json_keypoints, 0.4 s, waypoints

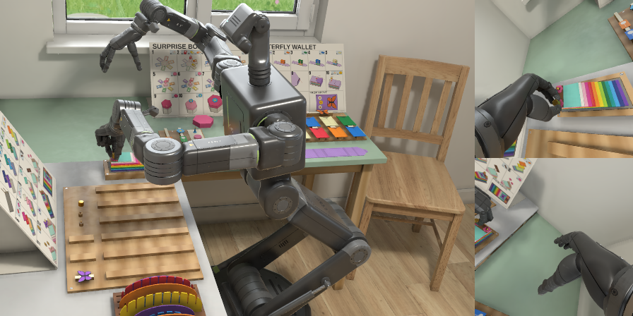R 368 -429 255, 0 0 -100, 100 0 0, 96, tips 15 -12 123, 21 106 124, 4 106 125, -13 107 122, -28 104 102. L 435 -172 73, 0 1 -100, -31 95 1, 7, tips 16 -35 124, 23 -58 125, 6 -57 125, -10 -43 56, -22 -42 51. Base. Camera 711 1493 1060, -33 -80 -50, -94 33 10
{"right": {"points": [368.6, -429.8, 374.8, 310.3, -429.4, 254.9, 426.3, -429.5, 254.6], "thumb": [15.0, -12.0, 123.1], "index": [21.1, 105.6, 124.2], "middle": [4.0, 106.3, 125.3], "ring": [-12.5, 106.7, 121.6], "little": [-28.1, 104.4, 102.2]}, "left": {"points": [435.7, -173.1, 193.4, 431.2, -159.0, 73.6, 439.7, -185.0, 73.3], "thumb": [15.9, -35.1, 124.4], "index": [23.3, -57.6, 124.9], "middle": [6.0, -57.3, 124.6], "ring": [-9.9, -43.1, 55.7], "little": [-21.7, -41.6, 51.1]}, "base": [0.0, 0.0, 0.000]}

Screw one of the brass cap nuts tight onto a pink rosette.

{"right": {"points": [368.6, -429.6, 374.6, 310.4, -429.4, 254.7, 426.4, -429.5, 254.5]}, "left": {"points": [437.0, -172.5, 193.9, 440.7, -162.5, 73.9, 433.4, -181.1, 73.8], "thumb": [16.1, -44.8, 120.9], "index": [22.8, -52.0, 123.0], "middle": [5.5, -53.5, 122.9], "ring": [-10.1, -42.9, 55.6], "little": [-21.1, -40.8, 51.8]}, "base": [-0.1, 0.1, 0.000]}
